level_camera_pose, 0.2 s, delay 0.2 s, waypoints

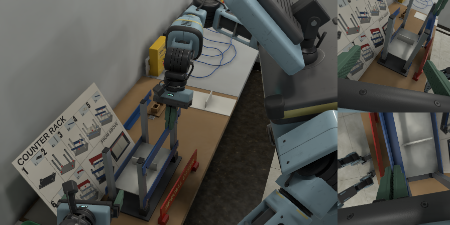R -2 749 880, -12 95 -29, -93 0 38, 3. L -183 723 588, 7 40 91, 100 1 -8, 110. Base. Camera 986, 0 62 78, 100 1 0
R500687470488595471407500538003 L454681397507540591600501492110 B500500500

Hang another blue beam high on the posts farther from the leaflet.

R498693471489595471407500538000
